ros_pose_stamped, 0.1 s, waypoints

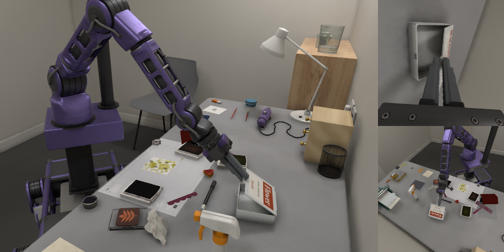R 489 456 100, 39 58 -71, 39 60 70, 5. Camera 1112 29 592, -85 34 -41, 36 93 2
pose: {position: {x: 0.4889, y: 0.4560, z: 0.1000}, orientation: {x: 0.267, y: 0.886, z: 0.362, w: 0.113}}
gripper: {position: 0.0051}

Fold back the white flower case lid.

pose: {position: {x: 0.5029, y: 0.4762, z: 0.1270}, orientation: {x: 0.271, y: 0.900, z: 0.326, w: 0.102}}
gripper: {position: 0.0131}
